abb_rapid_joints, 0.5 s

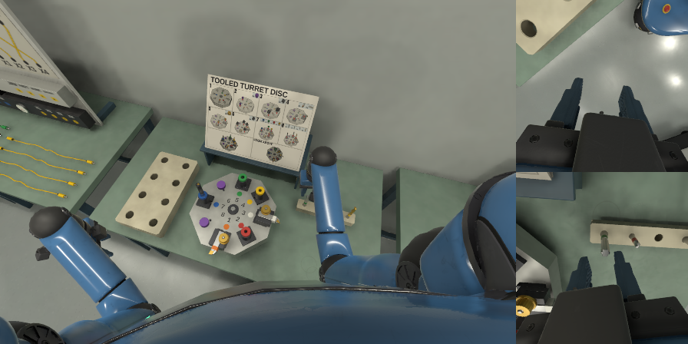R joints 10 3 101 0 -105 4, 448 -282 955, 0 0 -100, -25 -97 0, 33. L joints 35 3 110 0 -112 -111, 375 424 997, 0 0 -100, -97 -25 0, 52. Torso joints 830. Base. Head -11 58. Camera 98 -14 1742, 52 -10 -85, -20 -98 0
T_ROB_R: MoveAbsJ [10.2,3.1,101.5,0.1,-104.6,4.2], vmax, fine, tool0;
T_ROB_R: g_MoveTo 33.5;
T_ROB_L: MoveAbsJ [35.5,2.5,109.7,0.2,-112.2,-110.7], vmax, fine, tool0;
T_ROB_L: g_MoveTo 51.6;
Set_torso [830.5];
Set_base [0.0,0.0,0.0];
Set_head [-11.4,58.2];

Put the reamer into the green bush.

T_ROB_R: MoveAbsJ [11.4,3.1,101.1,0.1,-104.1,3.2], vmax, fine, tool0;
T_ROB_L: MoveAbsJ [35.3,2.5,109.8,0.2,-112.2,-110.5], vmax, fine, tool0;
Set_base [0.0,-0.1,0.0];
Set_head [-11.3,58.2];
